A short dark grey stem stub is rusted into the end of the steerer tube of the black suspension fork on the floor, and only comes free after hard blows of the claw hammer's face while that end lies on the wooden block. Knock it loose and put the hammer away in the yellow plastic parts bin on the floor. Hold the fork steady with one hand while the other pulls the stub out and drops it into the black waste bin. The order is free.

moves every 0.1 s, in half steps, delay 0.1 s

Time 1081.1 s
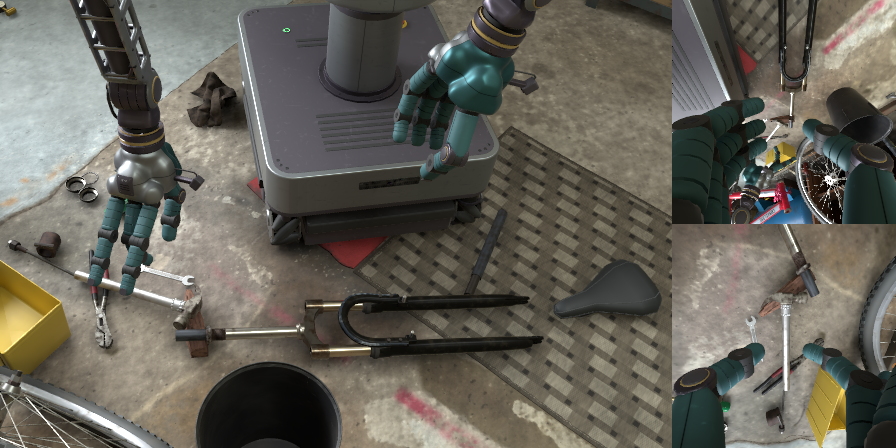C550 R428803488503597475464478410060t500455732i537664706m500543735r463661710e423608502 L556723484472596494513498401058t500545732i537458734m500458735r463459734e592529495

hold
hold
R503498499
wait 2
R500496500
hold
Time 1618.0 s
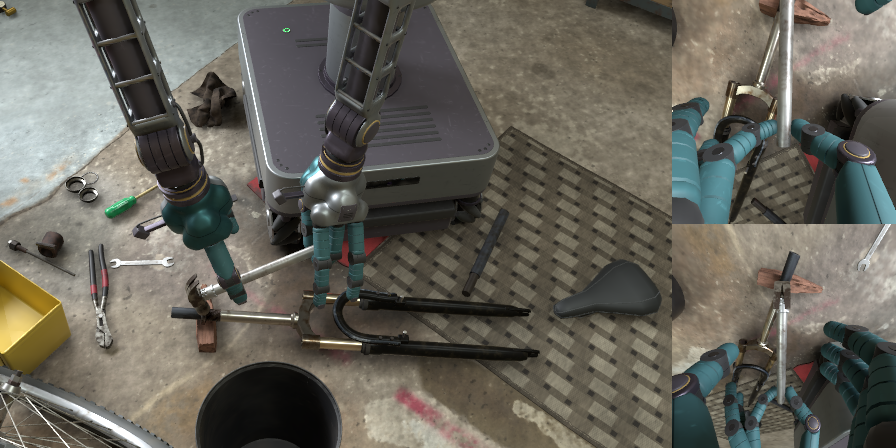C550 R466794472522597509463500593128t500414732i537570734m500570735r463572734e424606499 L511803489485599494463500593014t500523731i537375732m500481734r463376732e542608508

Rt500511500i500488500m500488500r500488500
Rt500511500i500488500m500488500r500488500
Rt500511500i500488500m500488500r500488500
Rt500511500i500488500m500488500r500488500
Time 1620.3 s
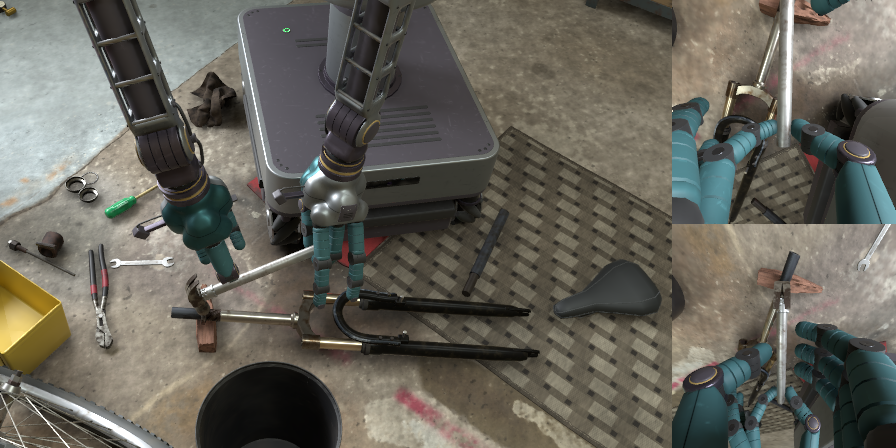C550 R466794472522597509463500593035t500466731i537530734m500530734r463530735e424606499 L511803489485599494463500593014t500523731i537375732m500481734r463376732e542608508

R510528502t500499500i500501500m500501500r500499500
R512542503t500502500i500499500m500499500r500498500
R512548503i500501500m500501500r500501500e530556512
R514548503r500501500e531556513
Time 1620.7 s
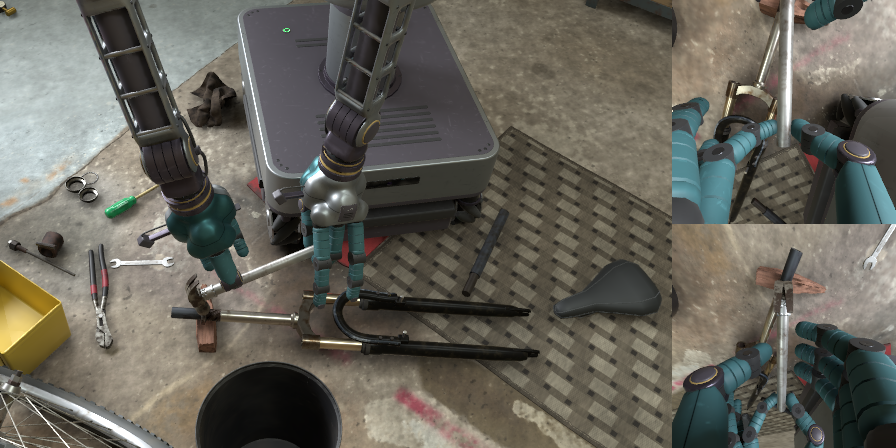C550 R468801472522597510463499593035t500467732i537529734m500530734r463529735e426613502 L511803489485599494463500593014t500523731i537375732m500481734r463376732e542608508

R513540501r500501500
R507532503
R506522502
R506514502
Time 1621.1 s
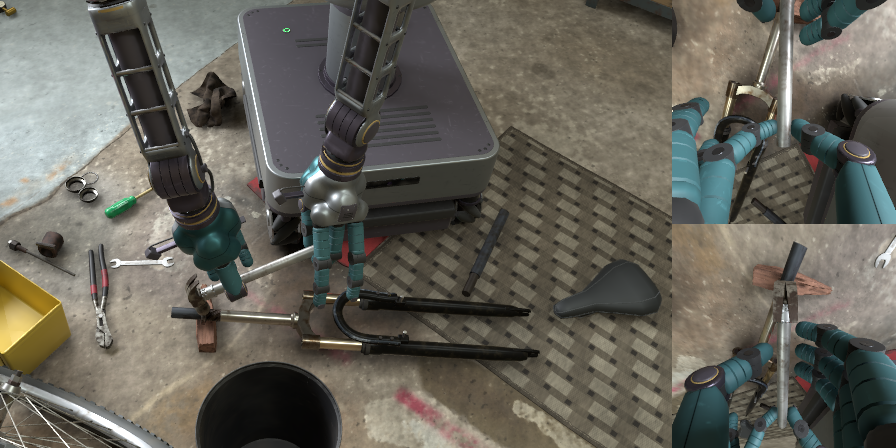C550 R470810472523597510463499593034t500468732i537530734m500530734r463530735e431622505 L511803489485599494463500593014t500523731i537375732m500481734r463376732e542608508

R502508501
hold
hold
hold
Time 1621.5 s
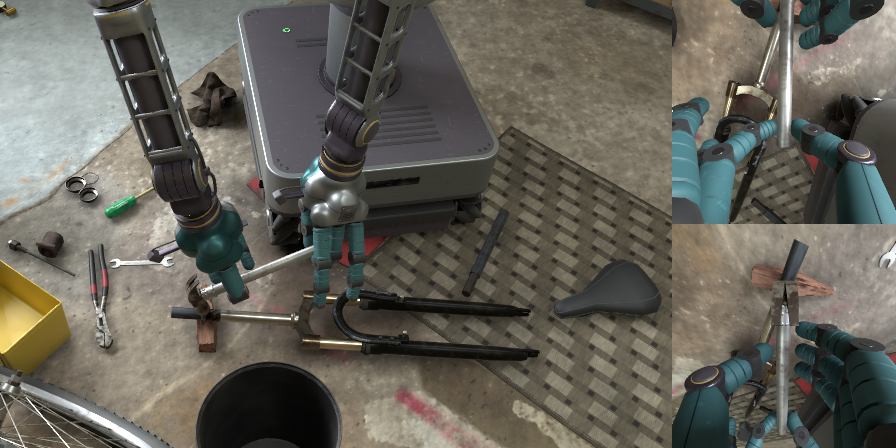C550 R470812472522597509463500593034t500468732i537530734m500530734r463530735e432625506 L511803489485599494463500593014t500523731i537375732m500481734r463376732e542608508

R502496501
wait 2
Rt500504500i500496500m500496500r500495500
Ri500495500
Rt500504500m500496500r500494500
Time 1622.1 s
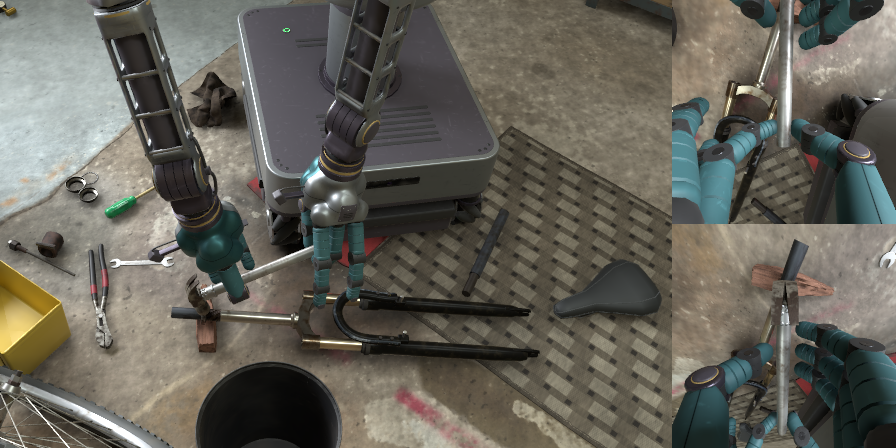C550 R471812472522597509463500593033t500468732i537529734m500530734r463529735e433625505 L511803489485599494463500593014t500523731i537375732m500481734r463376732e542608508

Rt500504500i500495500m500496500r500494500
Rt500504500i500495500m500496500r500494500
Rt500504500i500495500m500496500r500494499
Rt500499500i500495500m500496500r500494500
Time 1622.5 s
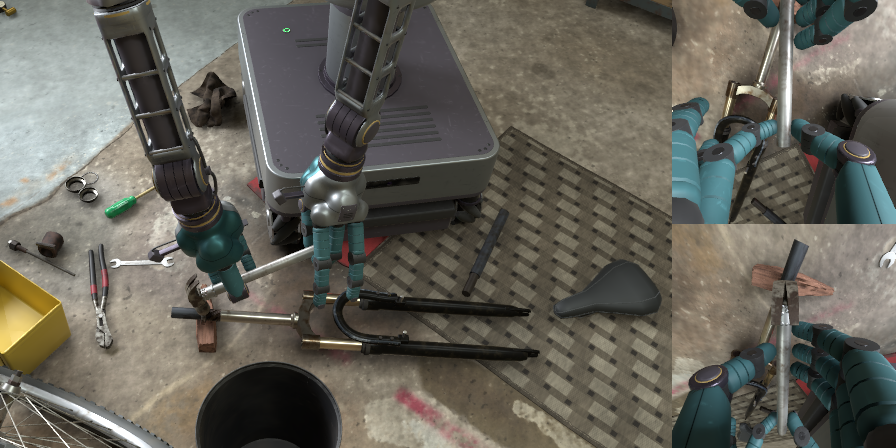C550 R471812472522597509463500593023t500473732i537523735m500524734r463522735e432625505 L511803489485599494463500593014t500523731i537375732m500481734r463376732e542608508

Ri500501500m500496500r500499500
Ri500501500m500496500
Rm500496500
Rt500503499i500497499m500499500r500497499
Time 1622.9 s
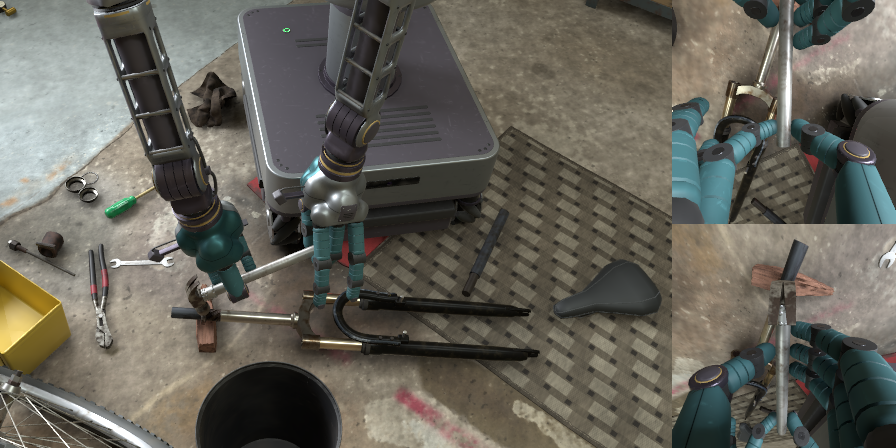C550 R470812472522597509463500593020t500472732i537522735m500520735r463520735e432625505 L511803489485599494463500593014t500523731i537375732m500481734r463376732e542608508

Rt500510497i500493498m500497498r500493498
Rt500517494i500490497m500493497r500490497
Rt500519493i500490497m500491496r500489496
Rm500491497r500489496
Ri500490497
hold
Rm500491497
hold
Lt500485494m500523490
Lt500494498m500510497
Lt500501500m500500501
Lm500499500
Lt500502500m500499499
R500494500 Lt500502500m500498499
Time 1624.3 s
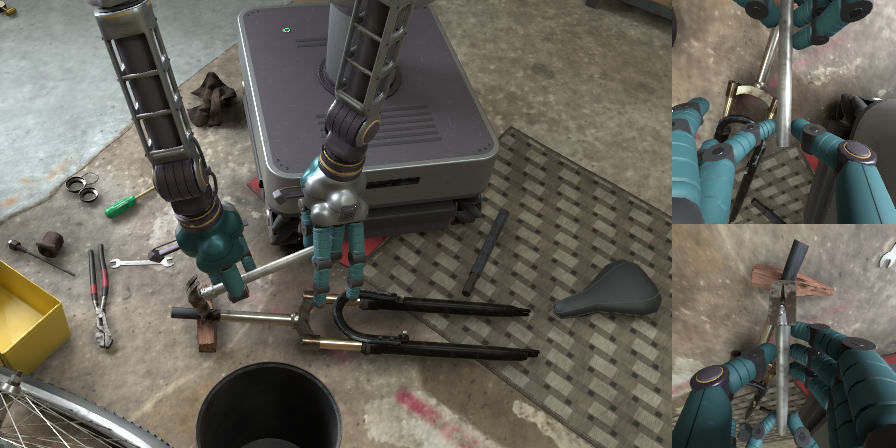C550 R471812472522597509463500593016t500475731i537520735m500519734r463518735e433625505 L511803489485599494463500593018t500524731i537375732m500478735r463376732e542608508

Lt500505500i500495498m500495499r500495498
Lt500505500i500479488m500494500r500478489
Lt500503500i500474484m500496500r500473485
Li500474483r500474484
Li500482487r500481486
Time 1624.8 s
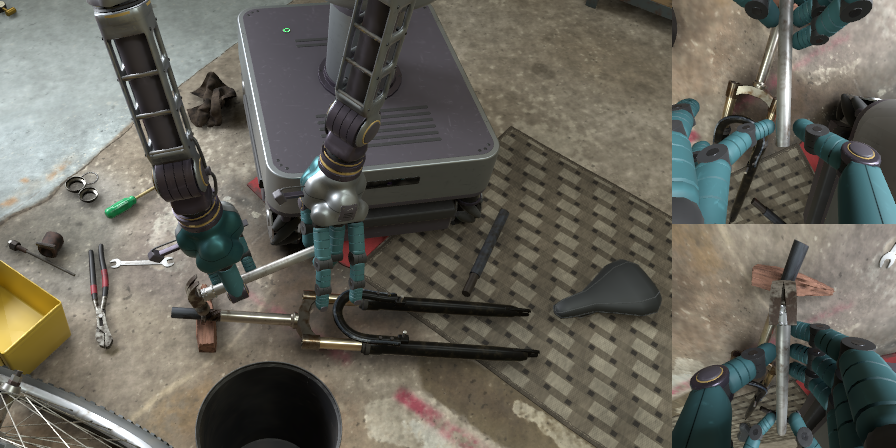C550 R470812472522597509463500593016t500474731i537520735m500519734r463518735e433625505 L511803489485599494463500593028t500529731i537359723m500473734r463358723e542607508

L502496501497500507500t500501500i500488491r500487490
L504494502492502519500t500499500i500491493m500501500r500491492
L505494504492502519500t500496500i500494495m500504500e561512482
hold
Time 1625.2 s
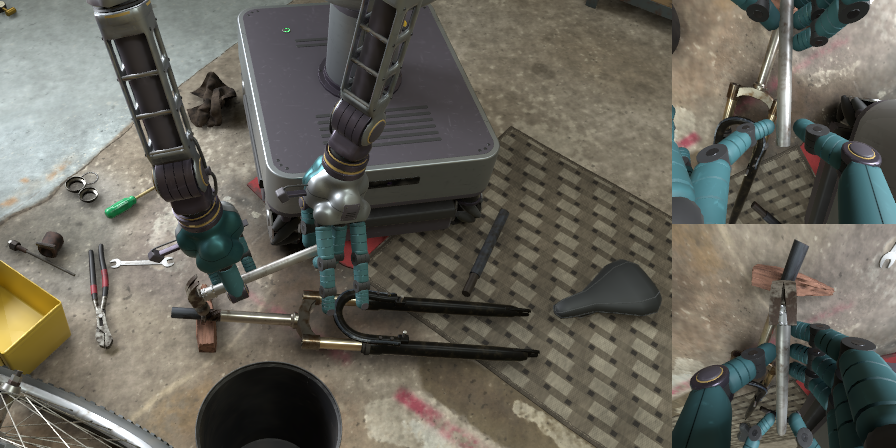C550 R471812472522597509463500593016t500474731i537520735m500519734r463518735e433625505 L511803489480598492463500593029t500529731i537339709m500473734r463338709e546608507

Lt500496500m500504500
L500498500t500496500m500504500
Lt500496500m500504500
Lt500500501m500499500
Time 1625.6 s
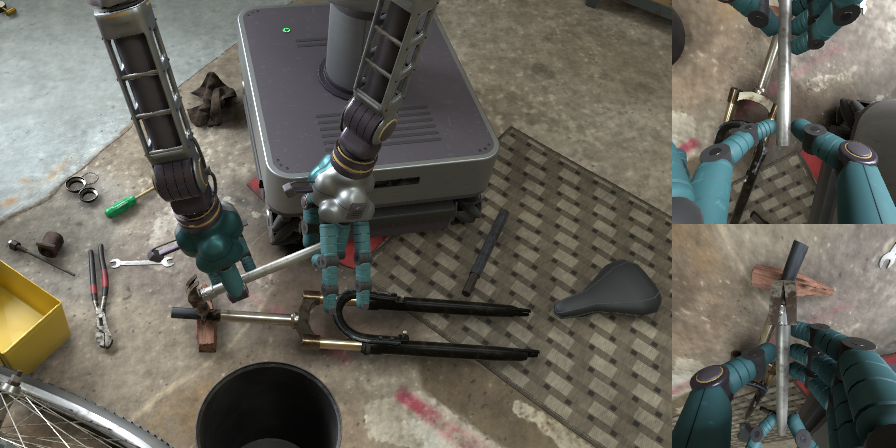C550 R470812472522597509463500593016t500474731i537520735m500519734r463518735e433625506 L511803489476597490464501593020t500525731i537336707m500477734r463336706e550608506

Lt500496499i500503502m500509497r500503503
Lt500489495i500509507m500519492r500508507
Lt500482492i500510508m500529487r500510508
Li500510508m500527488r500510508
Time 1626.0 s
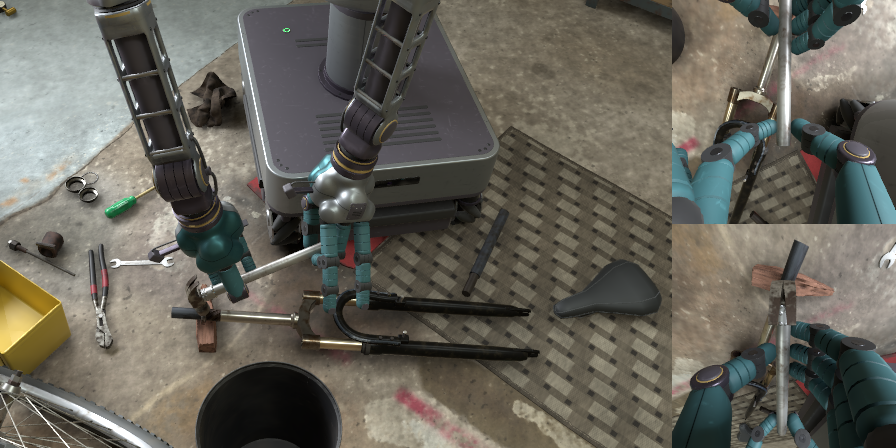C550 R470812472522597509463500593016t500475731i537520735m500519734r463518735e433625505 L511803489476597490464500593016t500524732i537340709m500479734r463338709e550608505

Lt500483493i500510507m500527488r500510508
Li500510507r500510507
Li500511507r500511507
Li500511507r500511507
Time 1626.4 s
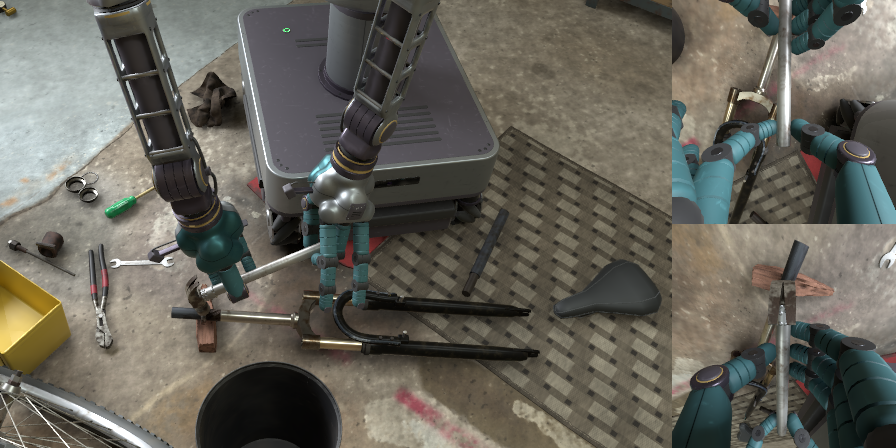C550 R470812472522597509463500593016t500474731i537520735m500519734r463518735e433625505 L511803489476597490464500593014t500522731i537352719m500480733r463351719e550609505

Li500511506r500511506
Lt500490496i500504502m500517494r500504503
Lt500498499i500495497m500503499r500496497
Lt500501500i500492496m500499500r500492495
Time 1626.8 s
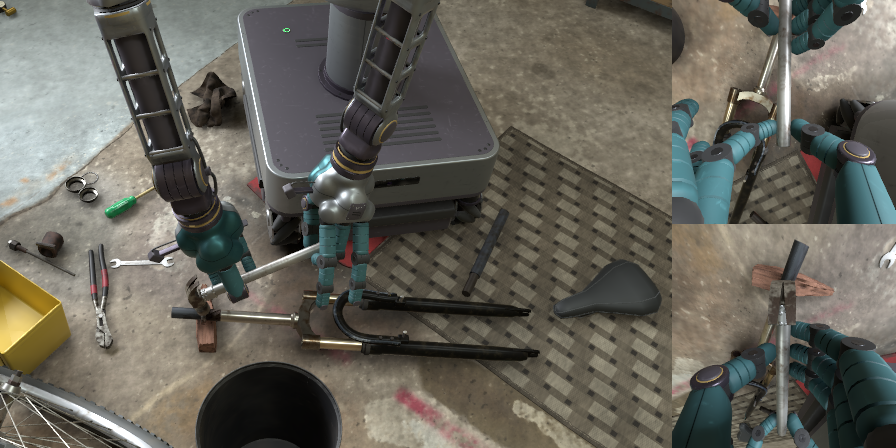C550 R470812472522597509463500593016t500474731i537520735m500519734r463518735e433625505 L511803489476597490464500593015t500522731i537364726m500480733r463363726e550609506

Lt500502500m500499500r500494496
Ri500489496 Lt500502500m500499500
Lt500502500m500498500
Lt500503499m500498499
Lt500502500m500498499
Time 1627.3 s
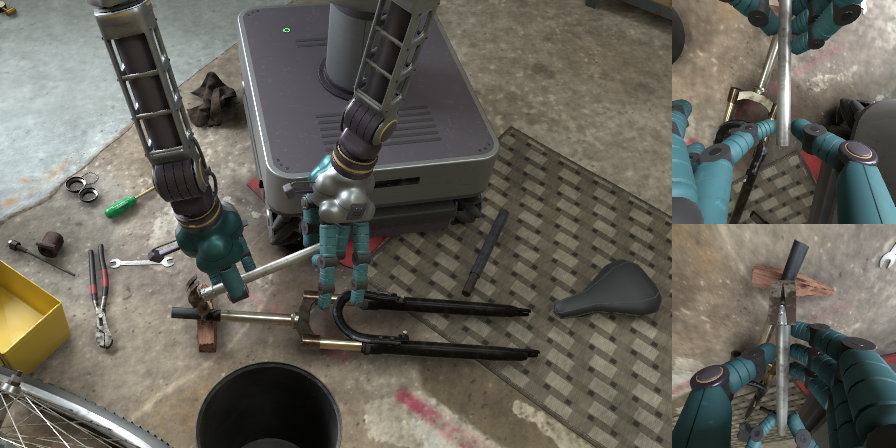C550 R471812472522597509463500593016t500474731i537520735m500519734r463518735e433625505 L511803489476597490464500593021t500526731i537356722m500476734r463356722e550608505

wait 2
Lt500501501i500491494m500499501r500491494
L502500501t500502501i500486490m500499501r500486490
L502504501t500497501i500481486m500502501r500481486
Lm500504500
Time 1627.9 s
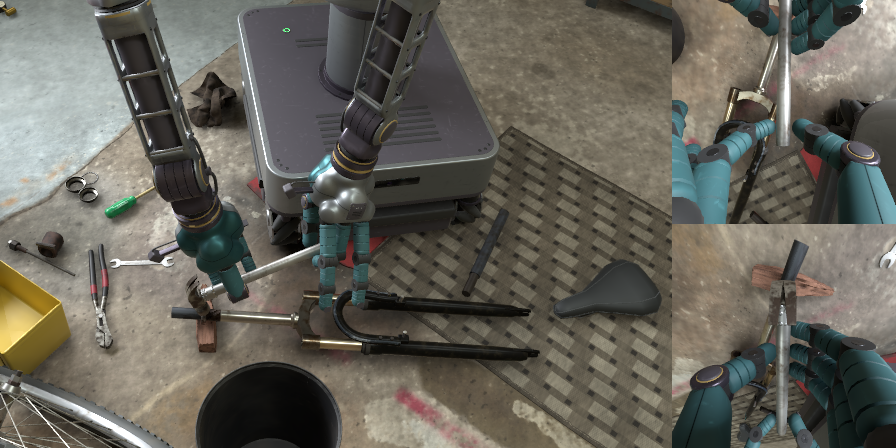C550 R471812472522597509463500593016t500474731i537520735m500519734r463518735e433625505 L511803489476597490464500593026t500528731i537349717m500474734r463349717e550609505

Lt500495500m500504500
Lt500495500m500504500
Lt500495500m500504500
Lt500495500m500504500
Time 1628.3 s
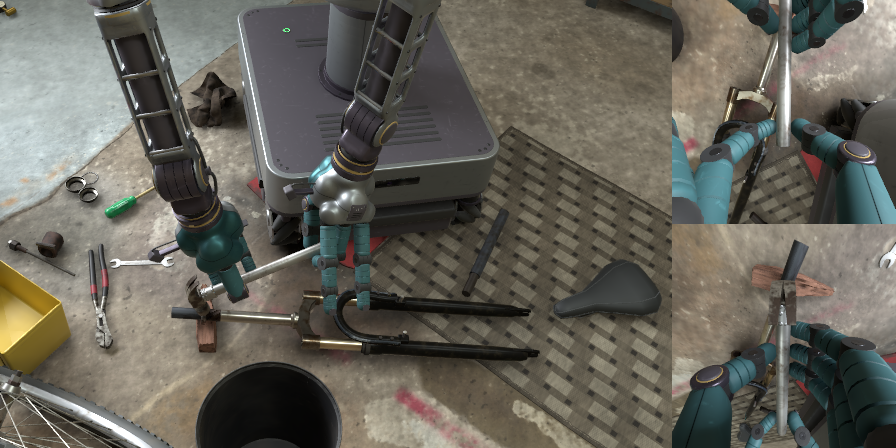C550 R470812472522597509463500593016t500474731i537520735m500519734r463518735e433625505 L511804489476597490464500593017t500523732i537337707m500478734r463335706e551609506

Lt500495498i500501500m500508497r500502501
Lt500489495i500505504m500519492r500506505
Lt500483492i500510508m500529487r500511509
Lt500483492i500510507r500510508
Lt500482493i500508506m500528488r500508506
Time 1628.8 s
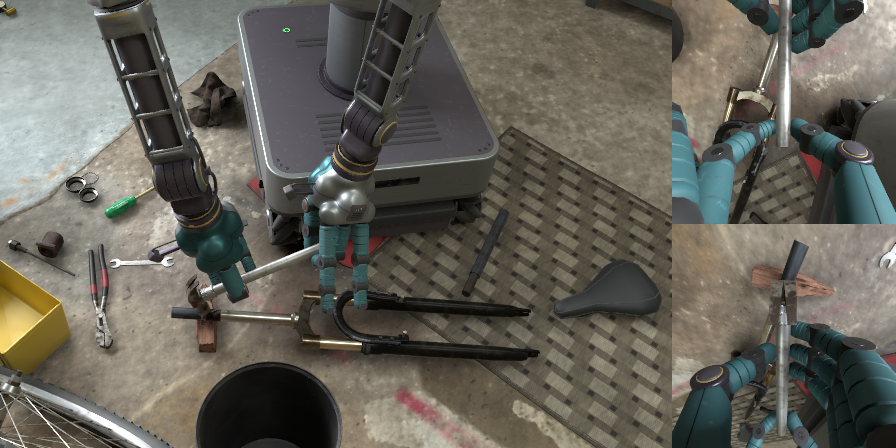C550 R470812472522597509463500593016t500474731i537520735m500519734r463518735e433625505 L511804489476597490464500593013t500521731i537346716m500480734r463346715e551610506

Lt500483493i500504503r500505504
Lr500503502
Li500499499
hold
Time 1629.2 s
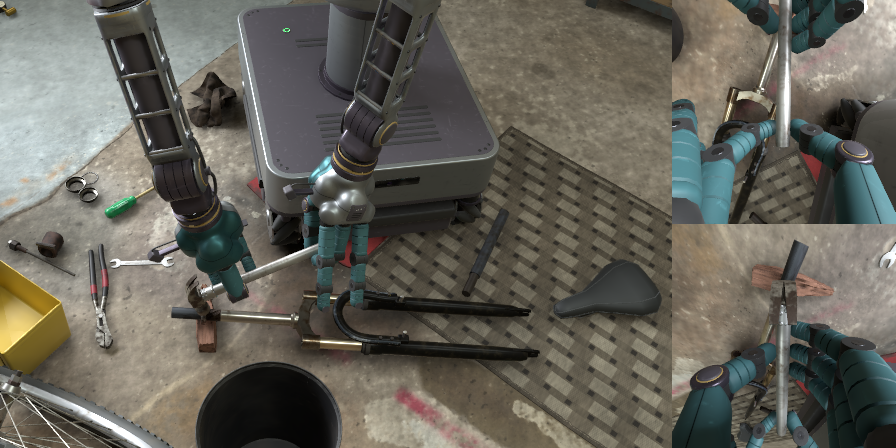C550 R470812472522597509463500593016t500474731i537520735m500519734r463518735e432625506 L511804489476597490464500593012t500520731i537357724m500480734r463356723e551610506

Lt500486494m500524490r500501501
Lt500494498i500497498m500510497
Lt500501500m500500501r500501500
Lt500501500m500499500
